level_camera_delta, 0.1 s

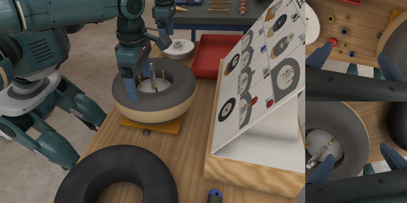R -67 337 470, 0 100 -1, -30 -1 -95, 97. L 20 349 769, 0 100 0, -31 0 -95, 97. Base. Camera 529, -7 65 76, 100 10 0

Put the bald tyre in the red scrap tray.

R500500500 L486491447499500500500 B500500500
